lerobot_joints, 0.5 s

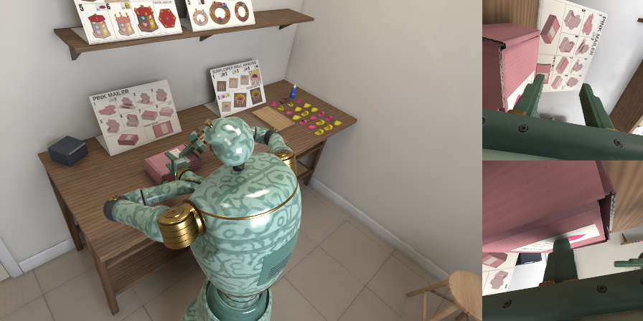R joints 79 48 -70 98 -90 55 -55, 579 -103 887, 21 78 -60, -97 25 0, 0. L joints 79 18 -93 129 31 -135 -135, 514 13 956, 99 -8 -13, 13 -1 99, 50. Torso joints 217. Base. Camera -348 550 1819, 50 -59 -64, -68 -72 13
{"right_j1.pos": 78.8, "right_j2.pos": 47.8, "right_j3.pos": -70.3, "right_j4.pos": 97.7, "right_j5.pos": -89.7, "right_j6.pos": 55.5, "right_j7.pos": -55.4, "right_grip.pos": 0, "left_j1.pos": 78.8, "left_j2.pos": 17.8, "left_j3.pos": -92.9, "left_j4.pos": 128.6, "left_j5.pos": 31.0, "left_j6.pos": -134.7, "left_j7.pos": -134.7, "left_grip.pos": 45, "t1.pos": 216.8, "forward.pos": 0.0, "left.pos": 0.0, "turn_left.pos": 0.0}

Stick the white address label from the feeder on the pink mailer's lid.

{"right_j1.pos": 81.1, "right_j2.pos": 51.7, "right_j3.pos": -69.2, "right_j4.pos": 104.2, "right_j5.pos": -90.3, "right_j6.pos": 57.6, "right_j7.pos": -50.9, "right_grip.pos": 0, "left_j1.pos": 78.7, "left_j2.pos": 17.7, "left_j3.pos": -92.9, "left_j4.pos": 128.5, "left_j5.pos": 31.0, "left_j6.pos": -134.7, "left_j7.pos": -134.7, "left_grip.pos": 45, "t1.pos": 216.8, "forward.pos": 0.0, "left.pos": 0.0, "turn_left.pos": 0.0}
